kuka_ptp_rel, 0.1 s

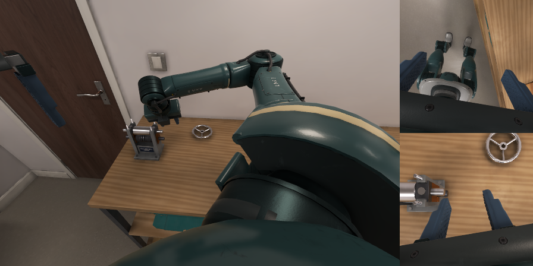R joints 97 68 -102 118 -119 93 96, 450 -383 213, 27 -43 -86, -73 -68 11, 48. L joints 129 9 -90 88 -52 97 -99, 351 -32 445, 0 0 -100, 0 -100 0, 110. Torso joints 496. Base. Head -54 41. Camera 78 -68 572, 44 -61 -66, -81 -58 0

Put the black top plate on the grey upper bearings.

R: PTP_REL {A1 -0.43, A2 6.08, A3 -0.15, A4 3.04, A5 0.24, A6 -1.58, A7 -7.26}
R: GRIP(51.6)
